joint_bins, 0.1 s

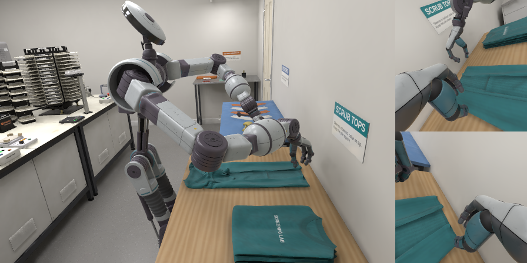R joints 68 38 -70 88 56 -52 15, 776 -104 129, 2 0 -100, 83 56 2, 36, tips 21 30 153, 30 86 155, 6 87 155. L joints 101 49 -121 111 45 -26 50, 633 111 142, 6 -8 -100, -74 66 -9, 37, tips 22 -30 153, 30 -87 154, 6 -87 154. Torso joints 559. Base. Camera 436 -1324 763, -13 93 -35, 99 11 -7

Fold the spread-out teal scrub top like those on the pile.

126 127 128 127 121 125 138 77 128 128 128 128 128 128 128 128 128 124 121 132 117 130 121 136 78 128 128 128 128 128 128 128 128 128 129 128 128 128
